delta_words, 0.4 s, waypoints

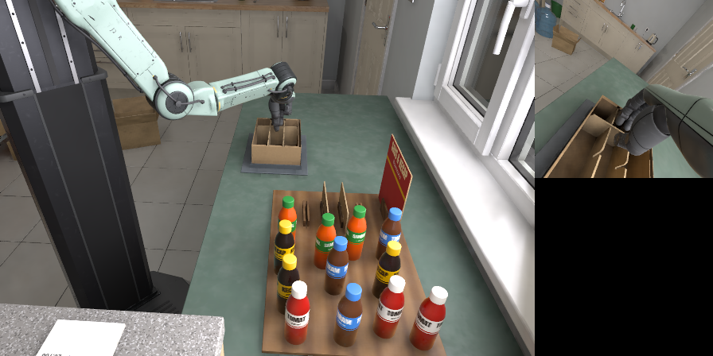R 41 595 1243, 0 100 9, 11 -8 99, 15, tips 19 38 149, 31 72 150, 8 73 150, -13 50 71. Base. Camera 1467, 1 55 83, 100 -1 0

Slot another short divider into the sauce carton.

R right 9 up 33 near 30 cw 6 open 7t500497500i500505500m500504500r500498508 B500500500
